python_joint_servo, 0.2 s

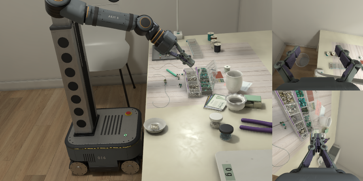R joints -24 54 100 14 -29 -41, 499 -475 126, 75 -18 -64, 61 -18 77, 0. L joints 7 0 128 0 -79 -170, 575 215 352, 83 0 -56, 10 -98 15, 106. Torso joints 791. Camera 397 -1546 624, -10 86 -49, 99 6 -9
right.servo_j([-0.419, 0.934, 1.749, 0.246, -0.506, -0.712])
right.gripper.move(0.000)
left.servo_j([0.120, -0.005, 2.239, -0.002, -1.377, -2.965])
left.gripper.move(0.106)
torso.move(0.791)

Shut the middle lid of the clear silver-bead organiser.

right.servo_j([-0.261, 0.739, 1.643, 0.504, -0.454, -1.282])
left.servo_j([0.120, -0.004, 2.239, -0.002, -1.376, -2.964])
